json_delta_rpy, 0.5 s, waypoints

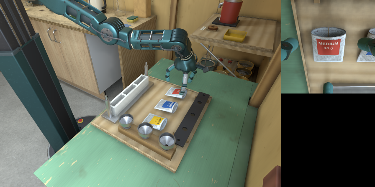R 662 -117 78, -9 5 -99, -88 -48 5, 103, tips 0 -60 152, 52 30 153, -52 30 153. Base. Camera 505 -757 560, -4 76 -64, 100 2 -3

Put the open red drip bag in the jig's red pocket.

{"arm": {"position": {"x": -0.2, "y": 0.0, "z": -42.4}, "grip": 0.61, "thumb": {"thumb_x": 0.0, "thumb_y": 6.0, "thumb_z": 0.0}, "index": {"index_x": -6.8, "index_y": -3.6, "index_z": 0.0}, "middle": {"middle_x": 6.8, "middle_y": -3.6, "middle_z": 0.0}}, "base": {"forward": -0.1, "left": 0.0, "turn_left": 0.0}}
